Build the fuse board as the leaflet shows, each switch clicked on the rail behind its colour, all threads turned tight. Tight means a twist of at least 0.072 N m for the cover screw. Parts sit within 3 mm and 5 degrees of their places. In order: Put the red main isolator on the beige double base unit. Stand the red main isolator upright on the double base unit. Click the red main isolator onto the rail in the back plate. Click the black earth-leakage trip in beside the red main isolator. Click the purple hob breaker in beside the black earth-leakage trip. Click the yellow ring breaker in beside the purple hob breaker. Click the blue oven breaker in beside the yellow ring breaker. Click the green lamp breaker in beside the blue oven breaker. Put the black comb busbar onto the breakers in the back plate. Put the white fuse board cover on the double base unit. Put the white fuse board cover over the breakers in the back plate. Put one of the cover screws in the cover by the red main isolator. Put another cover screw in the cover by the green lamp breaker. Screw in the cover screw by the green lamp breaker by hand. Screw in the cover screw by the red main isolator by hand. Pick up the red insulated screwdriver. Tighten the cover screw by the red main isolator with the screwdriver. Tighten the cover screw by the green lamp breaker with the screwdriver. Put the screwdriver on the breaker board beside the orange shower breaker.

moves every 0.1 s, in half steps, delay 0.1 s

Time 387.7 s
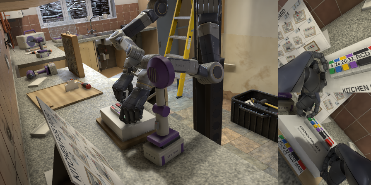C522 R473609491500600499436499424000t518541604i519553604m507543570r490541562l478540556e466550587 L483607440500600500571500570000t511459606i526445608m506456574r490458566l478460559e568582490

Lt496503500
Lt501505500i499495500
Lt507505500i494495500
Lt511504500i491496500
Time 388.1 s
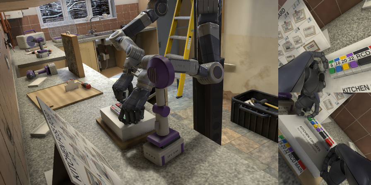C522 R473609491500600499435499424000t518541604i519553604m507543570r490541562l478540556e465550587 L483608440500600500571500570000t507461605i527442607m506456574r490458566l478460559e568582490

Lt509502500
Lt505499499i497503499
Lt502494498i500507498
Lt501491498i501509498
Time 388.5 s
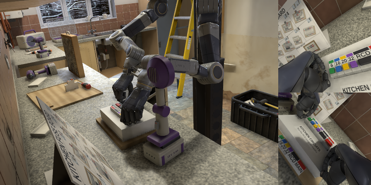C522 R473609491500600499436499424000t518541604i519553604m507543570r490541562l478540556e466550587 L483608440500600500571500570001t519464605i519440607m506456574r490458566l478460559e568582490

Lt499493498
Lt498494498
Li501506497
Lt498494497i502507497
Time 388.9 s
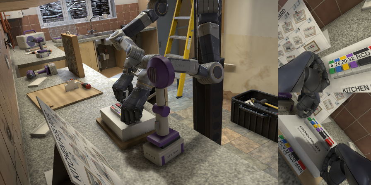C522 R473609491500600499436499424000t518541604i519553604m507543570r490541562l478540556e466550587 L483607440500600500571500570000t518462605i519442608m506456574r490458566l478460559e568582490

Lt498493497
Lt497493497i502507497
Lt498492497i502508497
Lt499492497
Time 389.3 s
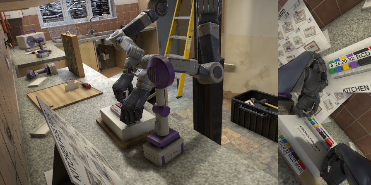C522 R473609491500600499436499424000t518541604i519553604m507543570r490541562l478540556e466550587 L483607440500600500571500570000t514461605i522443608m506456574r490458566l478460559e568582490

hold
Lt496498499i501502499
Lt495500499i503499499
Lt495502500i503498500
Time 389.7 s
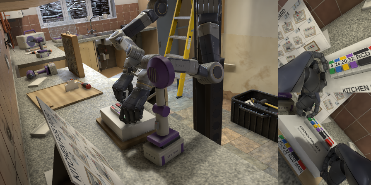C522 R473609491500600499436499424000t518541604i519553604m507543570r490541562l478540556e466550587 L483607440500600500571500570000t510459605i526445608m506456574r490458566l478460559e568582490

Lt499504500i501496500
Lt505505500i496495500
Lt510504500i492495500
Lt510503500i491497500
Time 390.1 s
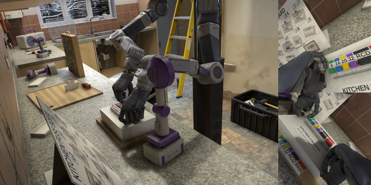C522 R473609491500600499435499424000t518541604i519553604m507543570r490541562l478540556e465550587 L483608440500600500571500570001t511463605i525440608m506456574r490458566l478460559e568582490

Lt506500500i494501500
Lt503496499i499506499
Lt501492498i501509498
Lt499492498i501508497
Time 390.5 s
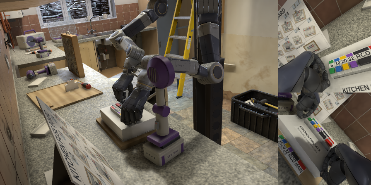C522 R473609491500600499436499424000t518541604i519553604m507543570r490541562l478540556e465550587 L483608440500600500571500570000t519463605i519441607m506456574r490458566l478460559e568582490

hold
hold
Lt498494497i502506497
Li503507497
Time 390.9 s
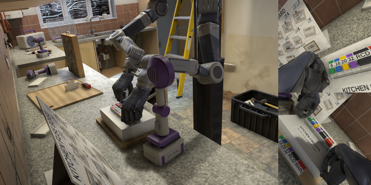C522 R473609491500600499436499424000t518541604i519553604m507543570r490541562l478540556e466550587 L483607440500600500571500570000t518461605i518442608m506456574r490458566l478460559e568582490

Lt497493497
Li502508497
Lt498492497i501508497
hold
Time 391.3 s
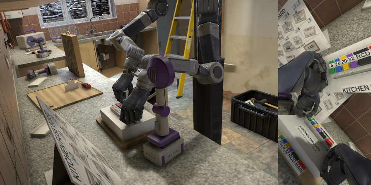C522 R473609491500600499436499424000t518541604i519553604m507543570r490541562l478540556e466550587 L483607440500600500571500570000t514461605i523443608m506456574r490458566l478460559e568582490

Lt497497499i502503499
Lt495500499i503500499
Lt495501500i504498500
Lt497504500i502497500
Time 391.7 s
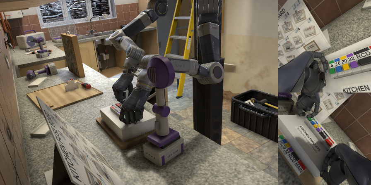C522 R473609491500600499436499424000t518541604i519553604m507543570r490541562l478540556e466550587 L483608440500600500571500570000t509459605i526444607m506456574r490458566l478460559e568582490

Lt503505500i498496500
Lt508505500i493495500
Lt511503500i491496500
Lt508501500i493499500
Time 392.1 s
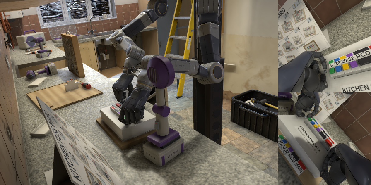C522 R473609491500600499436499424000t518541604i519553604m507543570r490541562l478540556e465550587 L483608440500600500571500570002t513465605i523439608m506456574r490458566l478460559e568582490

Lt504497499i497504499
Lt501493498i500508498
Lt500492498i501509498
Lt499494499i501507498
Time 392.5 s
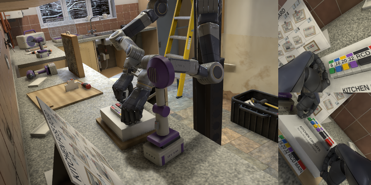C522 R473609491500600499435499424000t518541604i519553604m507543570r490541562l478540556e465550587 L483607440500600500571500570000t519462604i519442607m506456574r490458566l478460559e568582490

hold
Lt498494497i502506497
Lt498494497
Lt497493497i503507497
